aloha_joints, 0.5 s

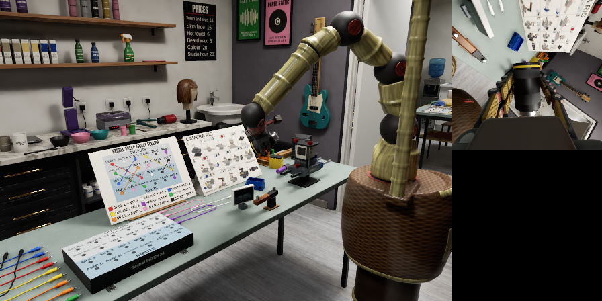R joints -52 16 29 92 -49 82 21, 481 236 293, 36 -76 -54, 66 -21 72, 56. Torso joints 242. Base. Camera -240 1340 629, 61 -74 -27, -77 -64 -1
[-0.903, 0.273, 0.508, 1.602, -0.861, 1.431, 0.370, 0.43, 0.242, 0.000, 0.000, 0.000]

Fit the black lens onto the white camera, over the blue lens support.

[-0.721, 0.018, 0.560, 1.779, -0.858, 1.277, 0.690, 0.35, 0.242, 0.000, 0.000, 0.000]
